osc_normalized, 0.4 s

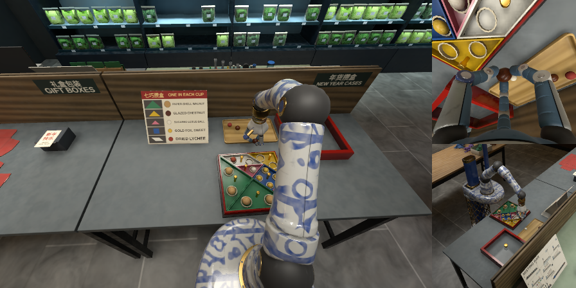R 598 -77 93, 8 -7 -99, 97 25 6, 23, tips 0 -19 146, 17 10 146, -17 10 146. Base. Camera 18 147 750, 65 -3 -76, -5 -100 0

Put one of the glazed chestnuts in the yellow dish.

[-0.304, -0.138, -0.186, 0.028, 0.022, 0.001, 0.89, 0.000, 0.000, 0.000, 0.000, 0.000, 0.000, 0.000, 0.000, 0.000, 0.000, 0.000, 0.000]
